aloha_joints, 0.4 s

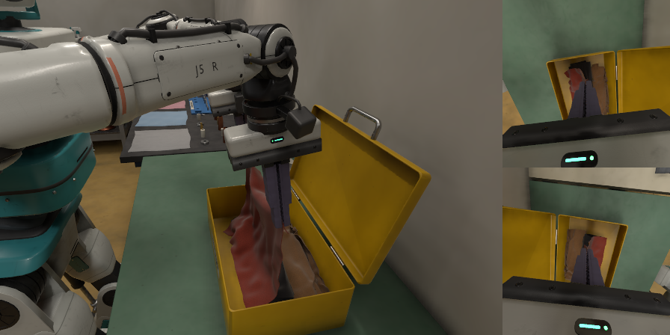R joints 110 54 -103 92 96 -86 -55, 530 -318 217, 16 1 -99, -99 -3 -16, 3. L joints 105 -7 -96 61 98 -87 -21, 522 -83 218, 16 0 -99, 99 3 16, 3. Torso joints 364. Base. Camera 398 -687 511, 19 87 -46, 98 -20 3
[1.829, -0.119, -1.674, 1.059, 1.715, -1.524, -0.366, 0.02, 1.921, 0.951, -1.793, 1.603, 1.683, -1.494, -0.966, 0.02, 0.364, 0.000, 0.000, 0.000]

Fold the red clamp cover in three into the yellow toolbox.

[1.804, -0.128, -1.687, 1.026, 1.689, -1.499, -0.390, 0.00, 1.891, 0.934, -1.796, 1.576, 1.662, -1.459, -0.975, 0.02, 0.364, 0.000, 0.000, 0.000]
